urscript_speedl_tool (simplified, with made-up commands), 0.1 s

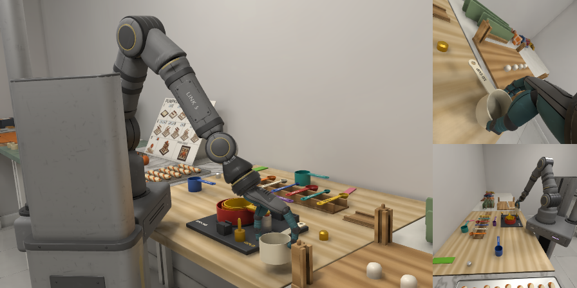R 99 371 863, 0 100 0, 87 0 -49, 60, tips 13 3 105, 18 76 105, 3 75 105. Base. Camera 444, -1 19 98, 100 6 0

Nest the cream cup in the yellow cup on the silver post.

speedl(in_tool([0.006, -0.008, -0.022, 0.00, 0.00, 0.00]), a=5)
rq_move(114)
set_thumb([0.000, 0.000, 0.000])
set_index([0.000, 0.000, 0.000])
set_middle([0.000, 0.000, 0.000])
set_base([0.000, 0.000, 0.00])
